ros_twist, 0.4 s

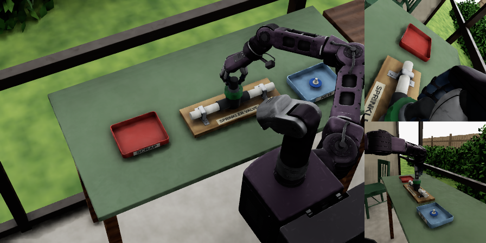R 543 -193 131, -1 0 -100, 40 92 0, 21, tips 13 23 104, 18 57 105, 3 56 105, -10 51 102, -24 53 92. Base. Camera -408 508 1388, 55 -30 -78, -49 -87 -2

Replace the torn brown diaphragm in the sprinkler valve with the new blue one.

twist: {linear: {x: 0.001, y: 0.001, z: 0.023}, angular: {x: 0.00, y: 0.00, z: 0.00}}
gripper: {position: 0.006}
thumb: {thumb_x: 0.000, thumb_y: 0.000, thumb_z: 0.000}
index: {index_x: 0.000, index_y: 0.000, index_z: 0.000}
middle: {middle_x: 0.000, middle_y: 0.000, middle_z: 0.000}
ring: {ring_x: 0.000, ring_y: 0.000, ring_z: 0.000}
little: {little_x: 0.000, little_y: 0.000, little_z: 0.000}
cmd_vel: {linear: {x: 0.000, y: 0.000}, angular: {z: 0.000}}
